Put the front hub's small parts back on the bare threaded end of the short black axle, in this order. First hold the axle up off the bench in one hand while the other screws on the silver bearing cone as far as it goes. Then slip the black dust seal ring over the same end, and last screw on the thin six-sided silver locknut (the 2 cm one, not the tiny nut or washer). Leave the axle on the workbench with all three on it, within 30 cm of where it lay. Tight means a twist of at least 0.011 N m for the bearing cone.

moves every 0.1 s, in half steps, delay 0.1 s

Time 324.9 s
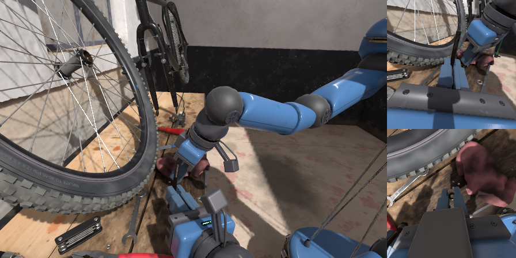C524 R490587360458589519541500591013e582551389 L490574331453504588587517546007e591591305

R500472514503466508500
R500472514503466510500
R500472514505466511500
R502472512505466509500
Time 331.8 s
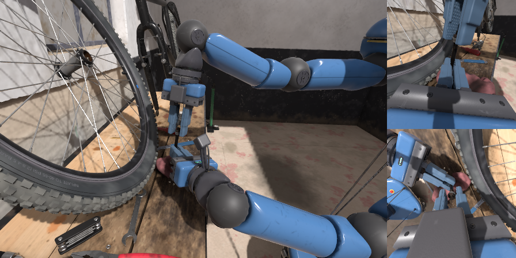C524 R490563373486598488405491530021e570529406 L488575373453504588587517546007e592596324

R500498500513412510500
R500500500511410510500
R500500500511410511500
R500498500511416511500
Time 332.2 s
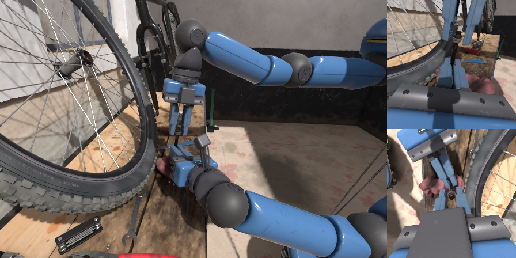C524 R490563373487598488408484466021e571526405 L488575373453504588587517546007e592596324

R502498500507448507500
R502500500504482503500
hold
R500498498500500500497
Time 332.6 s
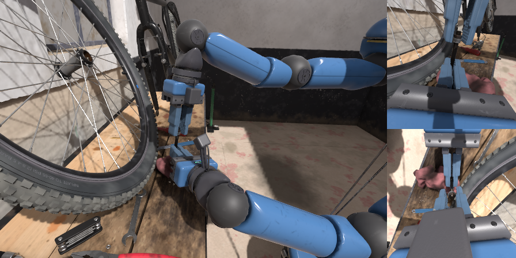C524 R490563373487598489424482437021e571527405 L488575373453504588587517546007e592596324

hold
hold
hold
hold
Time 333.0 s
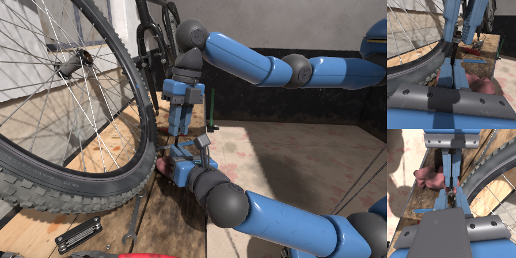C524 R490563373487598489424482437019e571527405 L488575373453504588587517546007e592596324

R500500500500500500497
hold
R500498500500500500497
hold
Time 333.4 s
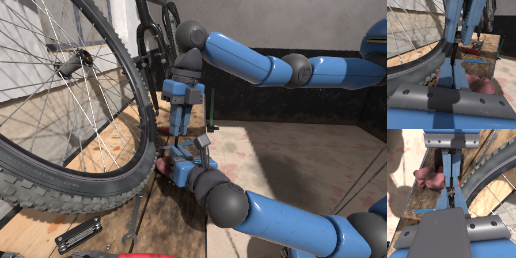C524 R490563373487598489424483437014e571526405 L488575372453504588587517546007e592596324

R500498500500500500497
hold
hold
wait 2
R500500500498508500500
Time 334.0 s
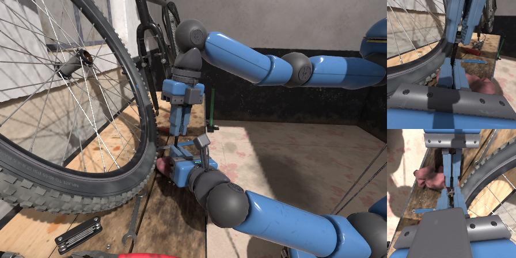C524 R490563373487599489424483437014e571525405 L488575373453504588587517546007e592596324

R500500500493544495500
R500500500489582490500
R500500500487600490500
R502498500487602490500
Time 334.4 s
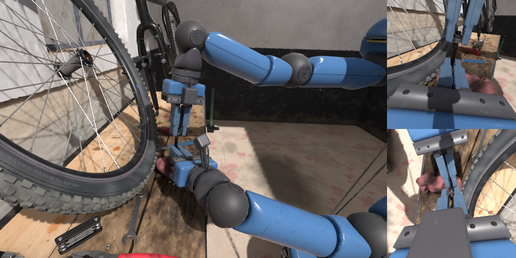C524 R490563373487598488404484475014e571527405 L488575373453504588587517546007e592596324

R502500500485604488500
R500500500485604488500
R500500500485602488500
R500498500485604488500
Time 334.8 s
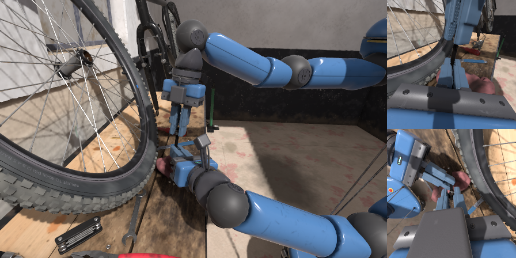C524 R490563373486598489410492542014e571527405 L488575373453504588587517546007e592596324

R502498500485604488500
R502498500485604488500
R502500500485604488500
R500500498485604488500
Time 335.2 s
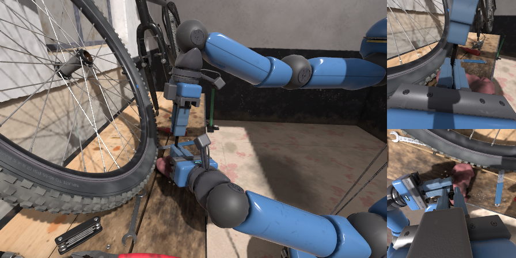C524 R490563373486598489476508597014e571527405 L488575373453504588587517546007e592596324

R500500498485604488500
R502498498485604488500
R502498500485602488500
R502500500485602488500
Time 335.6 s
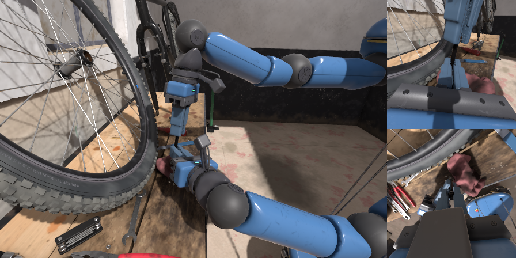C524 R490563373486598489544516589014e571526405 L488575372453503588587517546007e592596324

R500498500485604488500
R500498498485604488500
R502498498485604488500
R502498498485604488500
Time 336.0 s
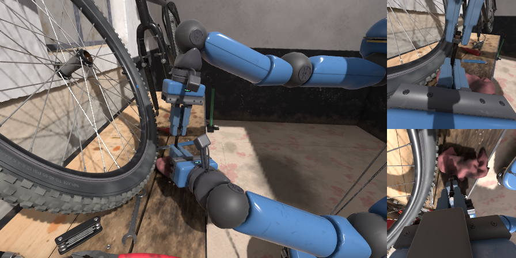C524 R490563373487599489594516530014e571525405 L488575372453503588587517546007e592596324

R500498498485602490500
R500498498487602490500
R500498500485604488500
R500498498485596488500
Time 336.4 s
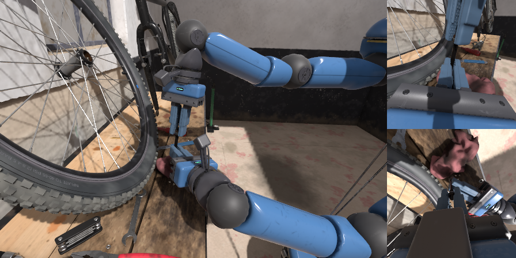C524 R490563373487599489588507454014e571526405 L488575372453503588587517546007e592596324

R500498500493560493500
R500498500498522500500
hold
hold
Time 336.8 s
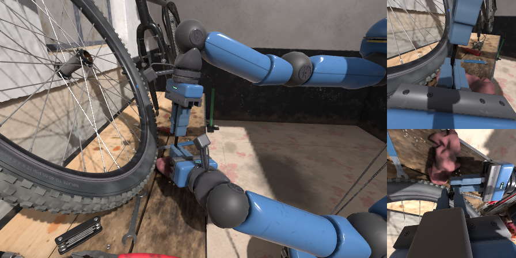C524 R490563373487599489558499418014e571526405 L488575372453503588587517546007e592596324

R500498498500498500508
hold
hold
hold
